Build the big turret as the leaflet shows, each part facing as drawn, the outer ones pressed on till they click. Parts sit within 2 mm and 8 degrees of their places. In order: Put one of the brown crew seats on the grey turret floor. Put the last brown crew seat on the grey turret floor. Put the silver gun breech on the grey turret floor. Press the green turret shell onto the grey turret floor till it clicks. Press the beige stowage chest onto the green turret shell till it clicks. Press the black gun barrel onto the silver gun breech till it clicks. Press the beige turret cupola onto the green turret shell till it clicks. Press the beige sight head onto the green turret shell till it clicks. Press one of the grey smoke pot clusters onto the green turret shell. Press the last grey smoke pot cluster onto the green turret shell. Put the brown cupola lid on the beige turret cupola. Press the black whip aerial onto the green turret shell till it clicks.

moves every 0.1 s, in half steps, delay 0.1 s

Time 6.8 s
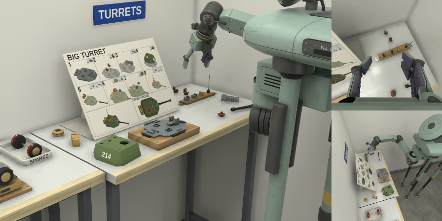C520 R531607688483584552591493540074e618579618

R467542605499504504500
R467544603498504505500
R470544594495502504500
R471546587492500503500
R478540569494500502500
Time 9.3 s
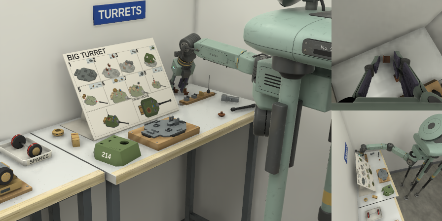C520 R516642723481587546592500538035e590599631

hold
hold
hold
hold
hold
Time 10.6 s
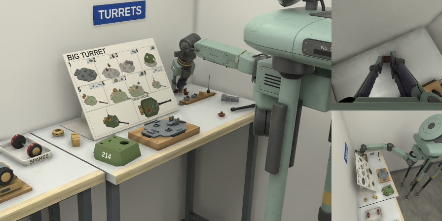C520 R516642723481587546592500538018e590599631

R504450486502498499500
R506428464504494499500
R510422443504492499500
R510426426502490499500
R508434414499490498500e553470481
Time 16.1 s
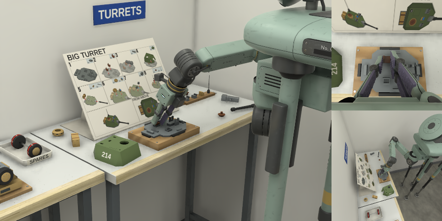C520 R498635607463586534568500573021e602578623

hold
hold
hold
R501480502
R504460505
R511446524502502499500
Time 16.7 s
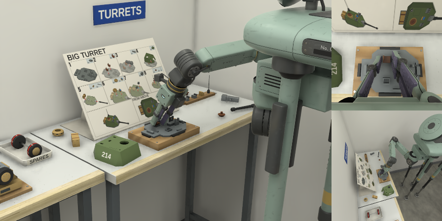C520 R498632607463587534568500573026e603576623

R517446549503502497500e530496489
R529458577504502494500
R538472595506502494503
R541486604508504493500
R542494606508504493500
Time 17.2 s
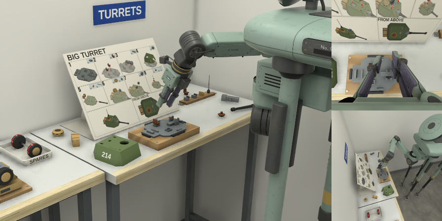C520 R506622627468587539569494572029e614577619

R542500606508502493500
R543502603506502494500
R542504606506504494500
R540506607507504495503
R536508606505502496500
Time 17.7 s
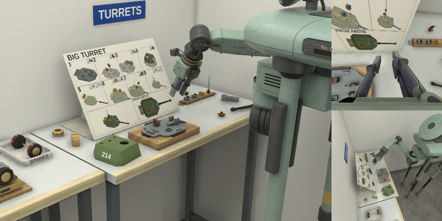C520 R516622651474586543570487570029e622582616

R535508611504502494504
R530508608502502495500
R524510610501502496500
R519512608497502497500
R516516609495502498500
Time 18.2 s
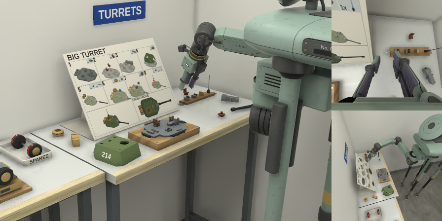C520 R524625680478587544571483569033e620586619

R509520607491500499500
R504524607485500501500
R500526602482498502500
R499530594480498503500
R496528573482498504500
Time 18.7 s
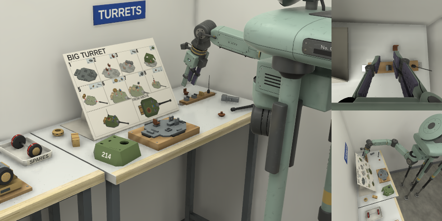C520 R527630707478592532570492571033e603592627

R496522548487498505500
R496510525492500503500
hold
hold
hold
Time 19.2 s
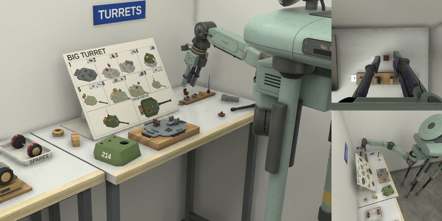C520 R527634716475594523570500572033e594594629

hold
hold
hold
R497500499
hold
hold
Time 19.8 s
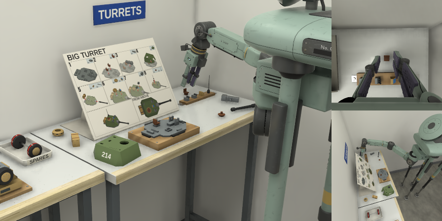C520 R527634716475594524570500572033e594594629

hold
R502516499
R502530499500502500500
R502534499
R500526500
R500522500
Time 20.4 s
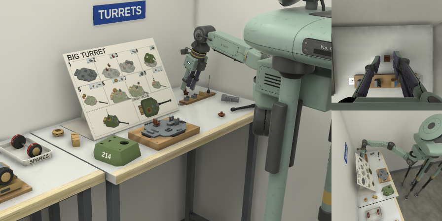C520 R527640716476594524570500571033e595597630

R500520500
hold
R500504500
hold
R500500500500500500478
hold
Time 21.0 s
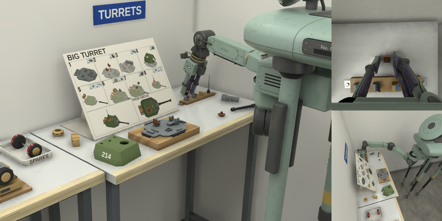C520 R527643716476594524570500571033e596598630

hold
hold
hold
hold
hold
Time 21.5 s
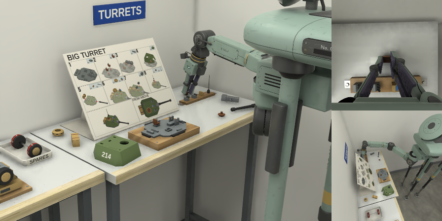C520 R527643716476594524570500571018e596598630

R500500500500500500492
hold
hold
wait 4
R503500501
hold
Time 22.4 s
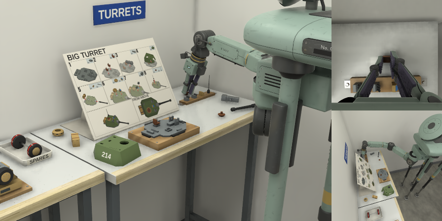C520 R527643716476594524570500571017e596598630

hold
hold
R499482492504496499500
R498462482509492497500
R496448465517486494500
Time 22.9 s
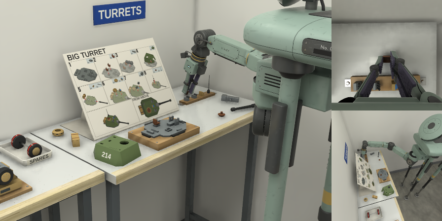C520 R527638714476593528568496573017e598596629

R495452449520480491500
R493458432524474489500
R491466422521472488500
R491474416517470488500e548482479
R490478408514468486500
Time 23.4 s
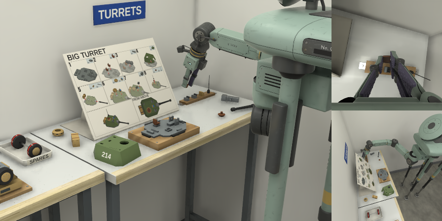C520 R525629697478589539550476583017e613589623

R489484404512468485500
R487486398512466485500
R486488397508466487500
R486490395505464485500
R485492397504464486500
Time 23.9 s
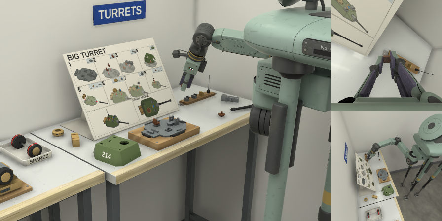C520 R522625671477588542520462590017e621584618

R482492396502464487500
R482492396498464488500
R481492400498464488500
R480492401496462489500
R480494401494462489500
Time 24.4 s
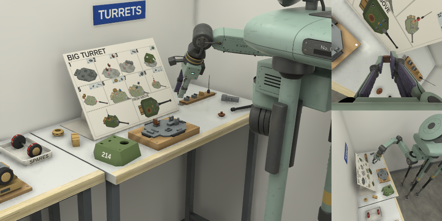C520 R517624645474590535486461591017e622580616

R480494401490462491500
R481498405488464491500
R479502412487464492500
R481504416483466495500
R483510421479468495500
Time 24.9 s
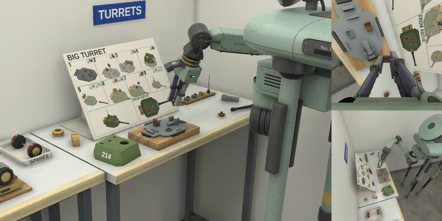C520 R512623621472595517455472585017e618580618

R485514427477468495500
R487518434475470496500
R489520440473472497500
R490524448473474497500
R492526458474476499500
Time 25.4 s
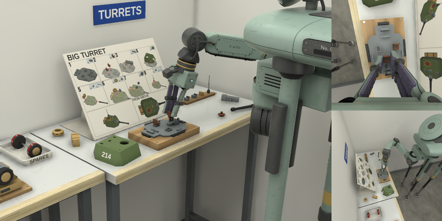C520 R509628604474596489434491574017e612589623

R496522470478482499500
R497516480483488500500
R499508490491494499500
R499502496496498499500
hold
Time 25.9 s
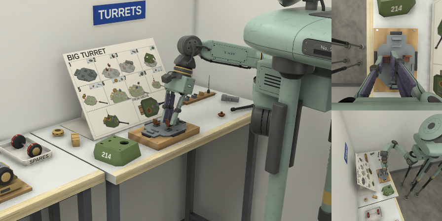C520 R508632599477594475427500568017e609595625

R500500500
hold
R500508500
R500514500500502500500
R501512502
R501506502
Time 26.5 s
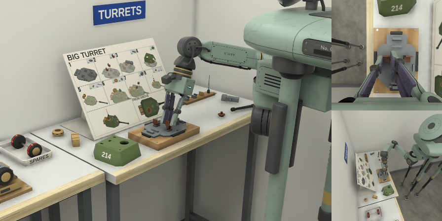C520 R508634599476594475427500569017e610596625

R499502503
R498502501
R497502499
R499502496
R501502497
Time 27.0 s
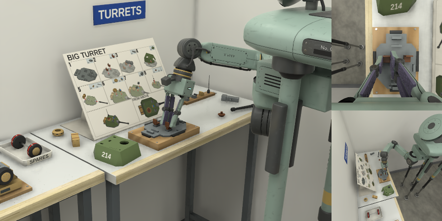C520 R507634600476594475427500569017e610596625

R504502499
R503502501
hold
R498506501
R498508501
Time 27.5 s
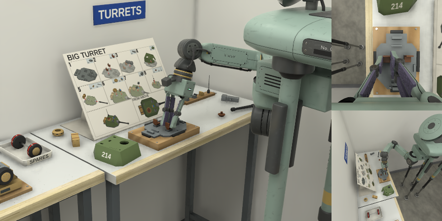C520 R508635600476594475427500569017e610597625

hold
R500502500
hold
hold
R500502500502500499510
R500502500502500499508
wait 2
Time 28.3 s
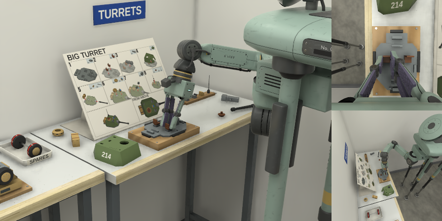C520 R508635599476594475427500569017e610597625

hold
hold
hold
hold
hold
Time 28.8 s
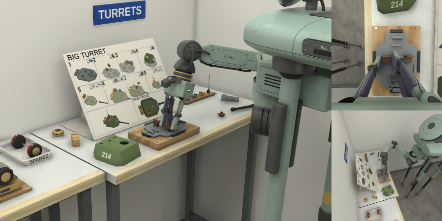C520 R508636600477594476427500569025e610597625

hold
R500480500
R501460502502500499500
R505454507511500502500
R507462514523500505503
R517470530533502503500
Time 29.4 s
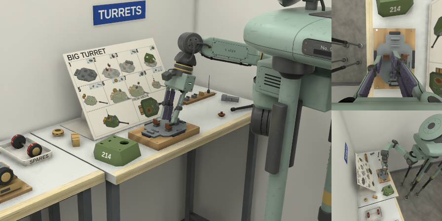C520 R508628601475595483427493568026e611591624

R529478545537502504508
R540488564539500503500
R550496580539498501511
R558502592537496497500
R563506599537496495517
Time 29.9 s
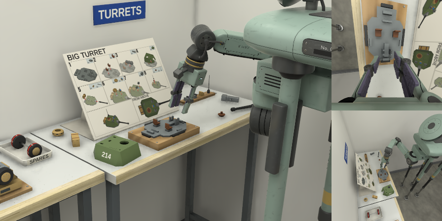C520 R520625618474595516427470561043e623586617

R562510597531494493500
R561512599528492490520
R561510599525490487500
R563510601522490486516
R563508599515488484500
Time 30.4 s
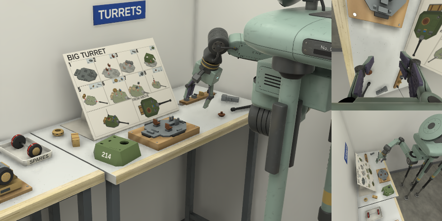C520 R536627644480591537420464547069e636590609

R563510599508488482515
R561508599502486482500
R561508599498486484500
R561508599490488484500
R560510597484488485500
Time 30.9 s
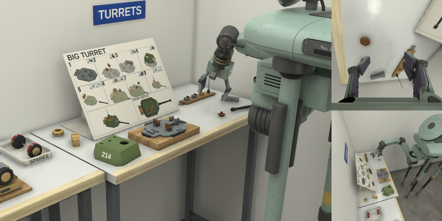C520 R554629672491594533409478536084e638591607

R560514597478488487500
R559516594473490490503e459512534
R557520594470492494503
R549522584470494494500
R539520569475496494500
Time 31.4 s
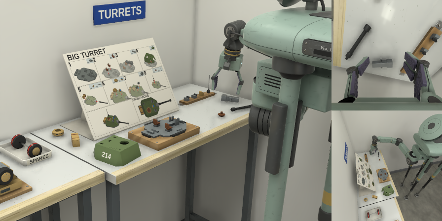C520 R568634693495599510406492532087e625592617

R527514546482498496500
R513508525
R503502509497500499500
hold
hold
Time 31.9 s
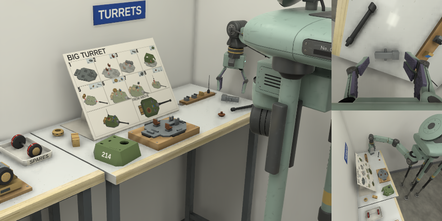C520 R572636699496600501405496532087e617592622

hold
hold
R498514501
R497528499
R497534499
R500528500
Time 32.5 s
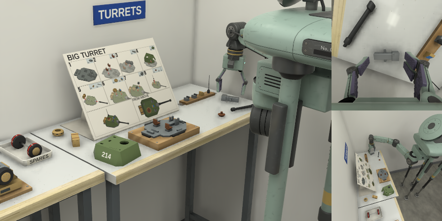C520 R571639699497600501405496532087e618595622

R500522500
R500520500
R500512500
hold
hold
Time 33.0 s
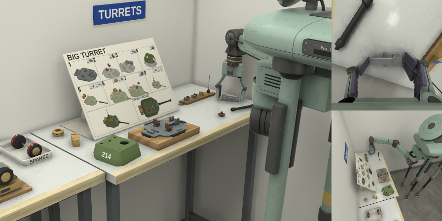C520 R571644699496600501405496532087e619597622

R500500500500500500479
hold
hold
hold
hold
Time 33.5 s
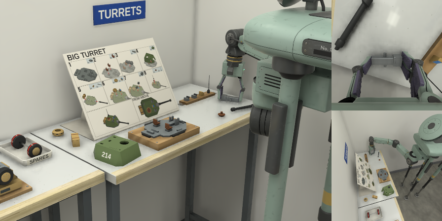C520 R571644699496600501405496532072e619597622

hold
hold
R500500500500500500493
hold
hold
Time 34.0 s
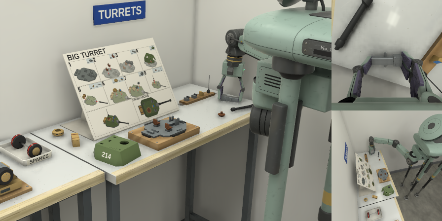C520 R571644699496600501405496532071e619597622

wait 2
R499484498504504501500
R498468494511510500500
R494458489520516501500
R488462483525520504500
R484468474526524508500
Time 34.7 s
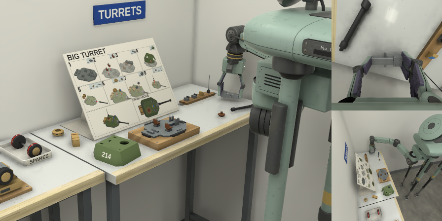C520 R570638698497599512408492539071e625593617

R480472469525526510500
R476476462521528512500
R471480455517530513500
R469482448515532514500
R468484446514532516500
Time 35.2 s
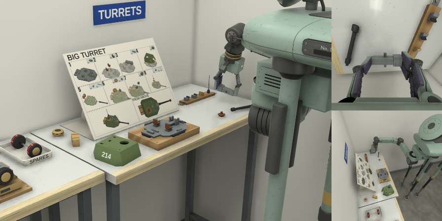C520 R564632688494594533422475557071e636591609

R467488442510532517500
R463492439507532519500
R461492438503534520500e507508495
R461494438501534521500e502508499
R463496439499532520500
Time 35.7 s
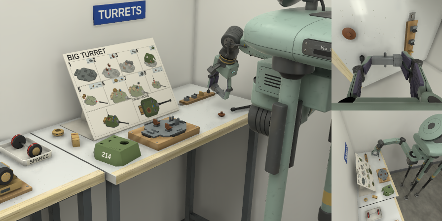C520 R555629673490590543447459574071e640592606

R463496439497532520500
R464494441495532521500
R462496441492532520500
R462496441492532520500
R463494445492532518500
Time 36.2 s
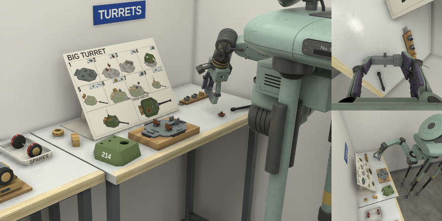C520 R545628657487589543479455587071e638591607

R463492445490532519500
R461494444487532517500
R462496446487532517500
R462494446486532515500
R462494446484532514500
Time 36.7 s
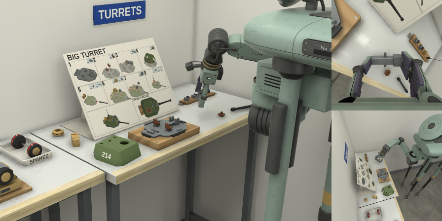C520 R535627643485591539512462592071e632588612

R459496445481532513500
R460498446480532509500
R460500446479532507500
R460502448478532504500
R461504450477530502500
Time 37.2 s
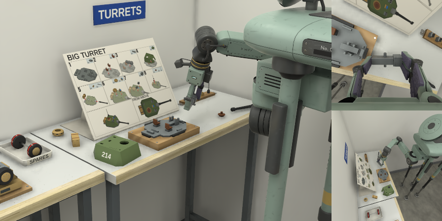C520 R524626629486595528541480589071e620583618

R462506454476528498500
R462510454475528494500
R466512459474528492500e440496522
R471512466478524491500
R478512474482518492500
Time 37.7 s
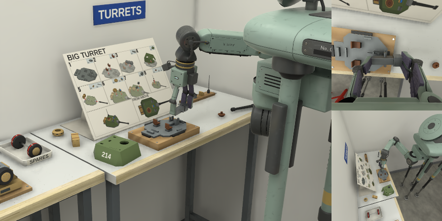C520 R515629618495599509563496578071e606581623

R484510480487512492500
R492504490492506494500
hold
hold
hold
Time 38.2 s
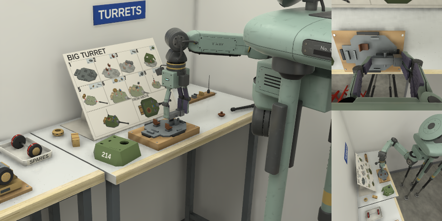C520 R512630614500600500568499573071e601580625

R500510500
R502518499501502502500
R502518499
R500510500
R499508498
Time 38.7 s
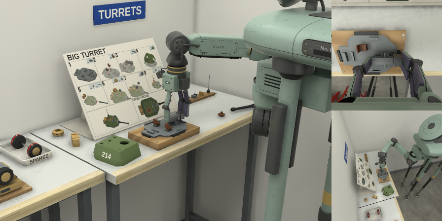C520 R512634614499600501569500572071e602582625

R500510500
R500506500
hold
R500502500
hold
R500502500500500500510
hold
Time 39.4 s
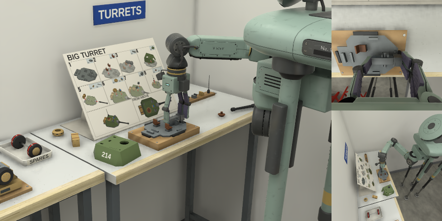C520 R512635614499600501569500573071e602582625

hold
hold
hold
hold
R500480500
R497460497501500502500
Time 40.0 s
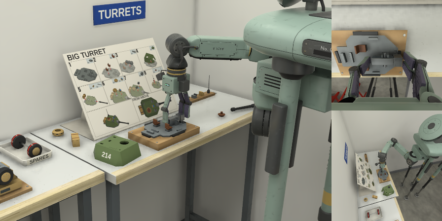C520 R512635614499600501569500573082e602582625

R486452486508500512500
R472462470517500519509
R453476445520496527500
R435490425519494529518
R425502414514490527500e443488508
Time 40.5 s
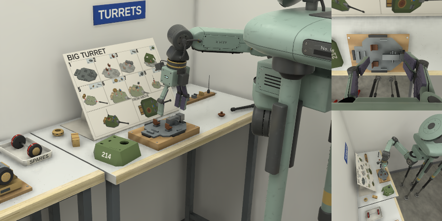C520 R505626606485598512568501574092e599576624

R422508413509488518515e419488510
R423510415501486508500e395506514
R420510414496486499511e373520513
R422510413489488487500e360512499
R424514417486490478500e358500483
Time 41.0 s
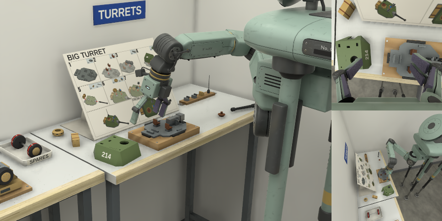C520 R482628582477597512559504581115e571576626

R427520420485492471500e360500471
R435526432485496471500
R451524447489498476500
R466520465494500483500
R483512483
